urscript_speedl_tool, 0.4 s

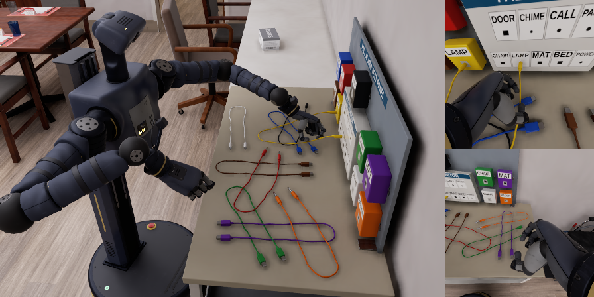R -94 717 856, 21 86 45, 90 0 -43, 14, tips 18 26 107, 18 67 108, 6 43 75, -10 40 67, -21 39 59. L 323 905 1334, 13 85 -51, -97 0 -24, 16, tips 17 -25 106, 18 -67 107, 6 -44 74, -10 -40 66, -21 -39 60. Base. Camera 941, -2 57 82, 100 4 0

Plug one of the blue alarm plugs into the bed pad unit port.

speedl(in_tool([0.000, 0.000, 0.000, 0.00, 0.00, 0.00]), a=5) # right
rq_move(216) # right
set_thumb([0.000, 0.000, 0.000]) # right
set_index([0.000, 0.000, 0.000]) # right
set_middle([0.000, 0.000, 0.000]) # right
set_ring([0.000, 0.000, 0.000]) # right
set_little([0.000, 0.000, 0.000]) # right
speedl(in_tool([-0.007, -0.001, 0.055, 0.02, -0.03, -0.05]), a=5) # left
rq_move(217) # left
set_thumb([0.000, 0.001, 0.003]) # left
set_index([-0.002, -0.013, 0.005]) # left
set_middle([0.000, 0.000, 0.000]) # left
set_ring([0.000, 0.000, 0.002]) # left
set_little([-0.001, 0.001, 0.003]) # left
set_base([0.000, 0.000, 0.000])
